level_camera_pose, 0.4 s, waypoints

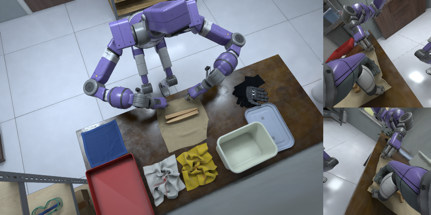R -12 1186 452, 2 100 0, 97 -2 24, 25, tips 16 30 122, 23 70 124, 6 69 124, -10 40 63. L 185 1184 520, -2 100 -1, 91 2 41, 39, tips 15 -18 124, 24 -72 125, 6 -72 125, -10 -40 66. Base. Camera 1200, 0 94 35, 100 0 0
R497796363502600500597498524025t500500500i500500500m500500500r500500500 L546796380498600499591502541039t500500500i500500500m500500500r500500500 B500500500

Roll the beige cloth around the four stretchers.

R498797363503600500597497524009t500509499i500492499m500494499r500500496 L545797379497600499591503541026t501490500i500507500m500507500
